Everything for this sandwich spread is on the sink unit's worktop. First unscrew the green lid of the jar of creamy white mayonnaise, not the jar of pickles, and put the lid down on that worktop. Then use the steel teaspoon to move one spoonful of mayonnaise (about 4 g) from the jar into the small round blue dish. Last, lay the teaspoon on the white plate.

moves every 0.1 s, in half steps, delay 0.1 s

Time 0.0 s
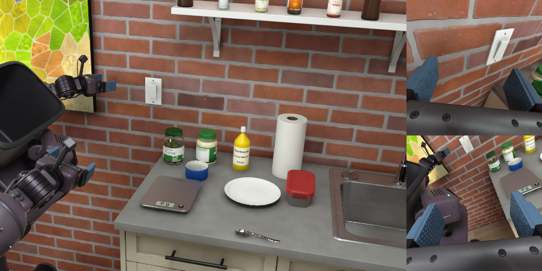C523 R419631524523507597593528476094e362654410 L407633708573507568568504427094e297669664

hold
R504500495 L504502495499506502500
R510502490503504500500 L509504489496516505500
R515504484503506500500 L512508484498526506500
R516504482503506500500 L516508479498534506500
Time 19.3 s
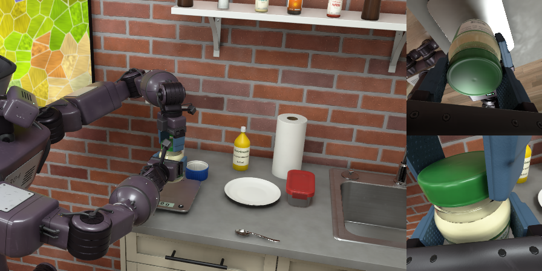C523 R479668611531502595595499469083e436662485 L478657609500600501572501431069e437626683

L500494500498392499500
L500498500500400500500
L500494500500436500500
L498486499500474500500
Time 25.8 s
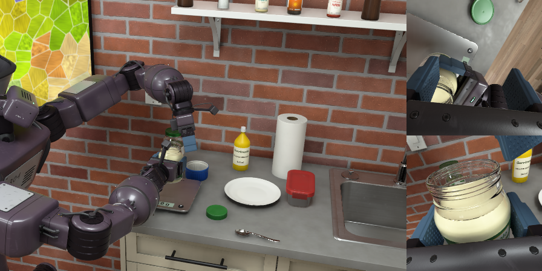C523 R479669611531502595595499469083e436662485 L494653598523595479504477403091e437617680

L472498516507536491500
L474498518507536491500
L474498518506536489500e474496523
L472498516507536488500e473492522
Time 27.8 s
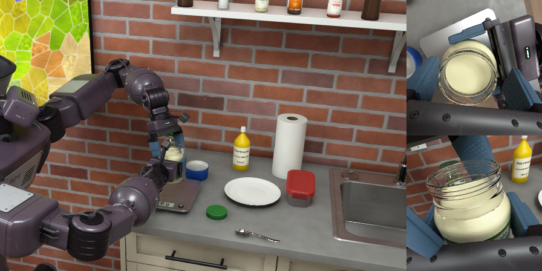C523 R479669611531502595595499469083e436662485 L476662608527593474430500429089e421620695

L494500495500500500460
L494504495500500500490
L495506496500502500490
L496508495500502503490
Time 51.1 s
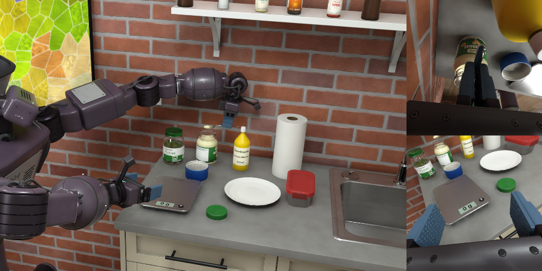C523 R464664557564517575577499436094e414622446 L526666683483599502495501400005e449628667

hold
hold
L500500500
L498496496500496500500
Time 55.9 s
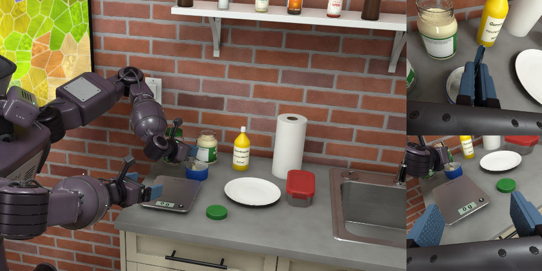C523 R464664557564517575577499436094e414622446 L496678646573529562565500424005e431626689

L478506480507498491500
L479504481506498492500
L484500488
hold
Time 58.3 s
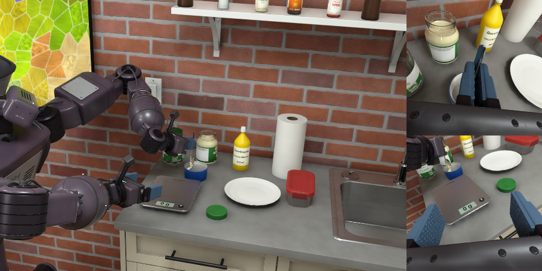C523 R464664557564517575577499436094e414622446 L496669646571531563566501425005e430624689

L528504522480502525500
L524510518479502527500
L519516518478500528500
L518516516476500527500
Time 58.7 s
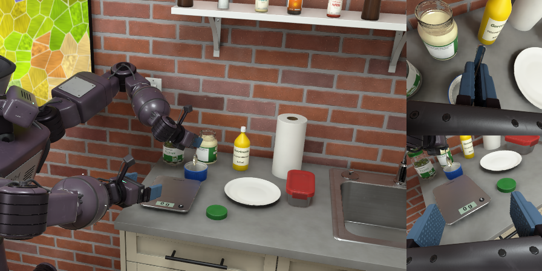C523 R464664557564517575577499436094e414622446 L501671651564552556565501424005e425623693

L517514514475500529500
L517514514477500530500
L517512514478500528500e499490502
L516514515476500527500
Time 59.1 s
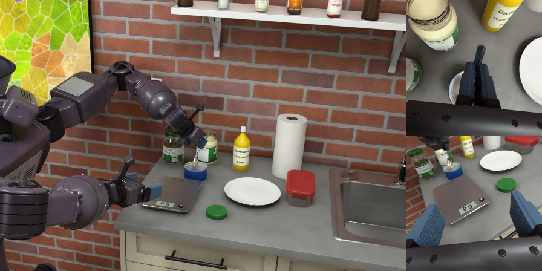C523 R464664557564517575577499436094e414622446 L505674654551573545565501424005e423622694

L515512514476500527500
L515512514477500530500
L517512514477500530500
L517512514476500527500
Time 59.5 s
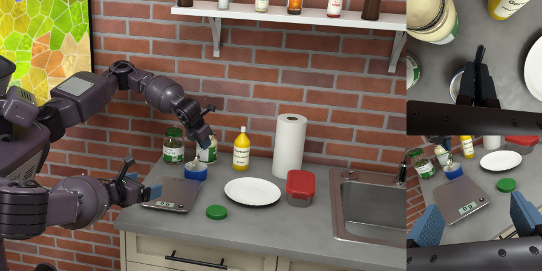C523 R464664557564517575577499436094e414622446 L508677657534589530565501424005e423621693

L516512512476500527500
R500500500 L516510512478500528500
L514510511479500527500
L513510510479500524500
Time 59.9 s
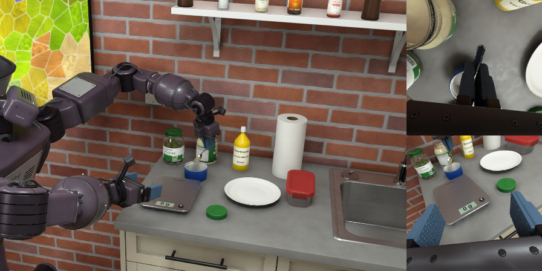C523 R464664557564517575577499436094e414622446 L511679660516598514565501424005e427623691

L511506509482500519500
L508504506489500514500
L503502502
hold
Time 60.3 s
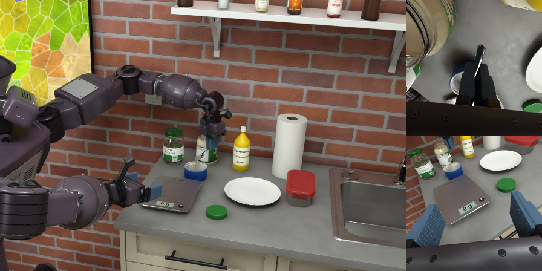C523 R464664557564517575577499436094e414622446 L513680661503600503565500424005e431624689

L500498500500500500500
L500500500
hold
L502498497500496500500
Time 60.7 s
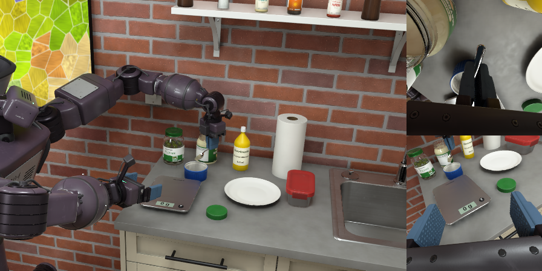C523 R464664557564517575577499436094e414622446 L513680661503600503565500424005e431624688

L510488487497486500500
L518478476492478501500
L526470467489470501500
L528468464489466501500e525490471
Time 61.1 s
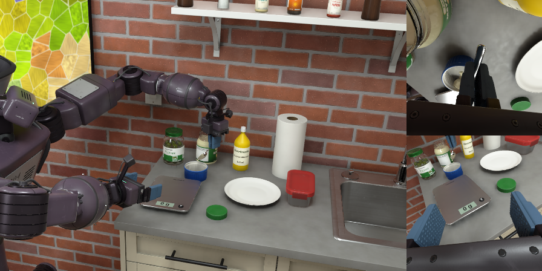C523 R464664557564517575577499436094e414622446 L516677658503600500573498432005e433624687

L528466461489464501500e526490470
L529468462488464503500e525490468
L529476462489464504500e525496468
L529482462490464503500
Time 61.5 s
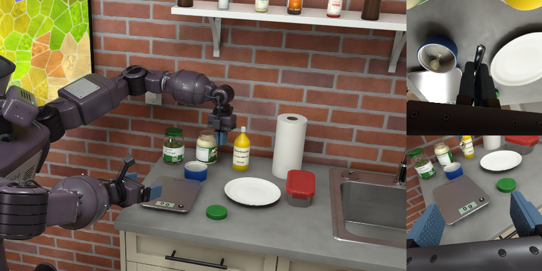C523 R464664557564517575577499436094e414622446 L522671650502600492589494454005e438623681

L529490462490464503500
L531494463490464503500
L531506461490464503500
L531514461492464501500
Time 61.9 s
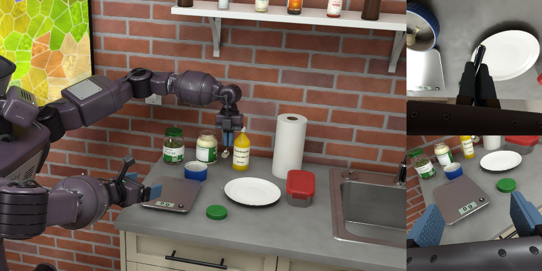C523 R464664557564517575577499436094e414622446 L529669643503599486598494479005e444623674

L531522463492462501500
L531526463492462501500
L531534463492464501500
L532538462492464501500
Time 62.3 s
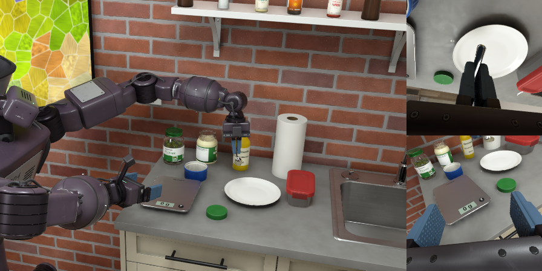C523 R464664557564517575576499436094e414622446 L535674635507598481600494506005e449626668

L529544462493464502500
L529544462493464502500
L532546462492462501500
L531552463492464501500
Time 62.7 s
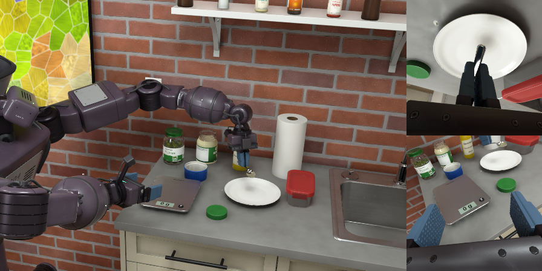C523 R464664557564517575576499436094e414622446 L542682627511597478595496532005e453630661

L527564468493470499500
L520570478494478501500
L510560487497488500500
L504546495
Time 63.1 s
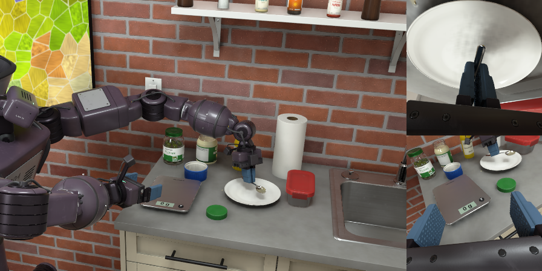C523 R464664557564517575577499436094e414622446 L547696621515596476586499551005e457637655

L500532500
L499524502500500500521
L500514500
hold
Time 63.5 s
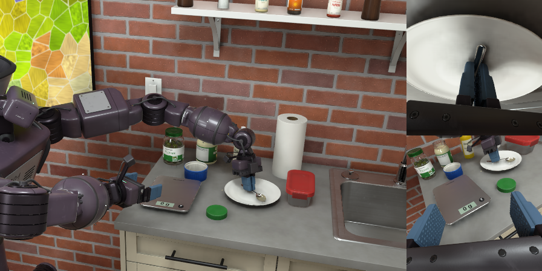C523 R464664557564517575576499436094e414622446 L547702621516596476586498551005e458641654

hold
hold
hold
hold
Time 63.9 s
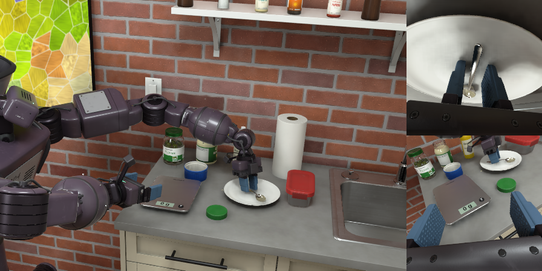C523 R464664557564517575577499436094e414622446 L547702621516596476586498551026e458642654

hold
hold
L497466500
L494428501501500498512
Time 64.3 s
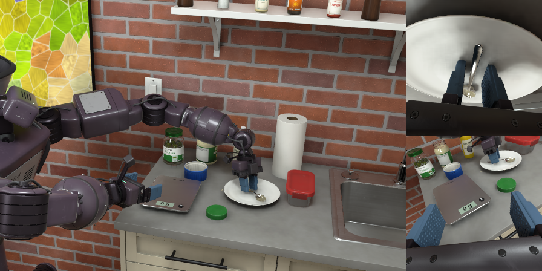C523 R464664557564517575577499436094e414622446 L547702621515596477586499551026e458642654

L483396502505498491500e478430531
L468392503508498486526e467420545
L461394505511496483500
L459404504512496484532
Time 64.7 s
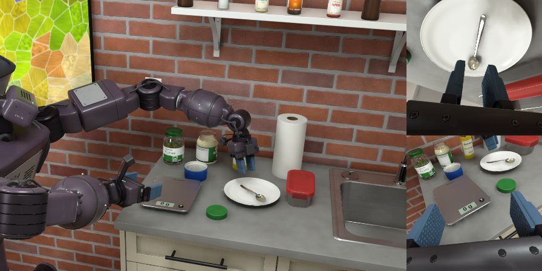C523 R464664557564517575577499436094e414622446 L543681621523595481585490552035e454629660

L465416503511498486500
L470432502509498489500
L483464502505498494500
L496490499
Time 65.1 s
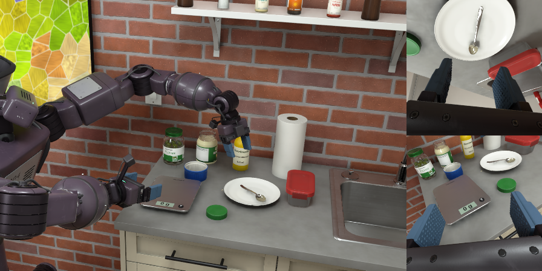C523 R464664557564517575577499436094e414622446 L536665622532594488582479553060e446618668

hold
hold
L499496502
hold
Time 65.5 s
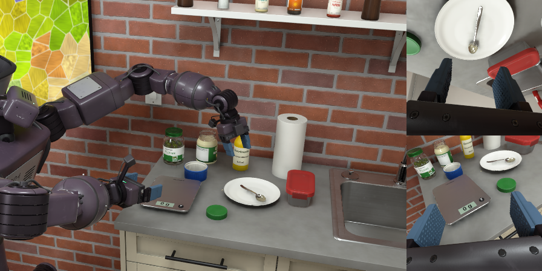C523 R464664557564517575577499436094e414622446 L536665622532594489582478553060e446617668

hold
L500502500
hold
hold
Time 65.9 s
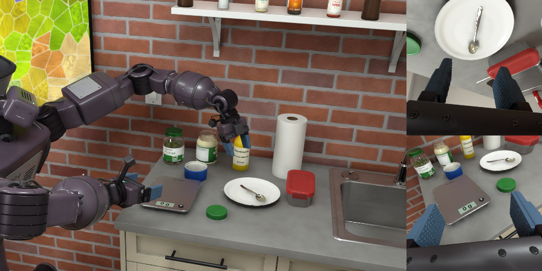C523 R464664557564517575577499436094e414622446 L536665622532594489582479553060e445617668

hold
hold
hold
hold
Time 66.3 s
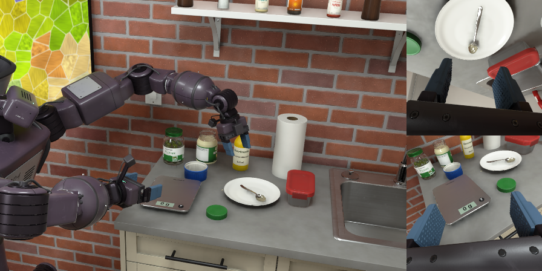C523 R464664557564517575577499436094e414622446 L536665622532594489582479553060e445617668

hold
hold
hold
hold
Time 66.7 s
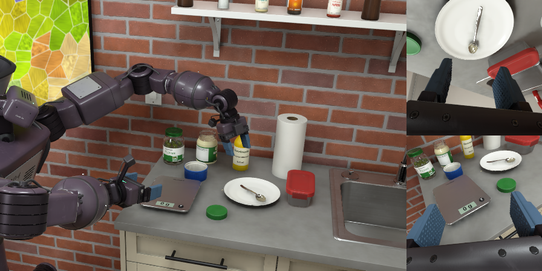C523 R464664557564517575577499436094e414622446 L536665622532594488582478553060e445617668

hold
hold
hold
hold
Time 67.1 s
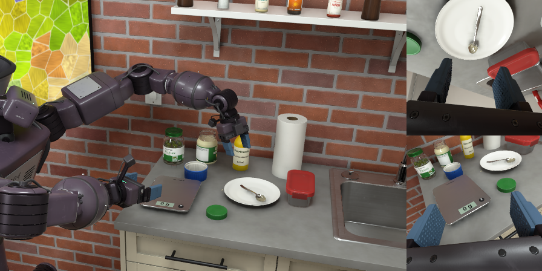C523 R464664557564517575577499436094e414622446 L536665622532594488582478553060e445617668

hold
hold
hold
hold
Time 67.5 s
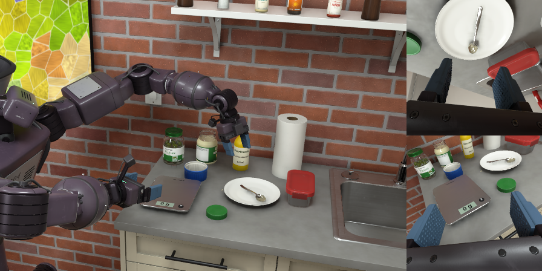C523 R464664557564517575577499436094e414622446 L536665622532594489582479553060e445617668

done
